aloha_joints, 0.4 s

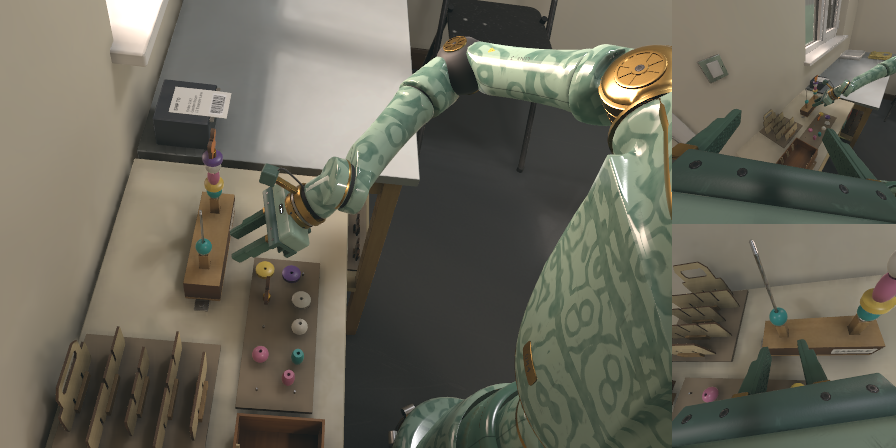R joints 57 47 -80 101 28 -54 -99, 576 -213 106, 74 14 -66, 20 -98 1, 36. L joints -2 63 47 137 -92 77 -52, 375 286 487, 63 -70 -34, -78 -53 -34, 110. Torso joints 337. Camera 497 376 953, -7 -61 -79, -99 -4 12
[-0.027, 1.102, 0.828, 2.390, -1.601, 1.342, -0.906, 1.00, 0.988, 0.829, -1.393, 1.757, 0.494, -0.947, -1.726, 0.33, 0.337]

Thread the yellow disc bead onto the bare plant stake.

[-0.027, 1.102, 0.828, 2.390, -1.601, 1.343, -0.906, 1.00, 0.943, 0.954, -1.475, 1.785, 0.385, -0.648, -1.902, 0.37, 0.337]
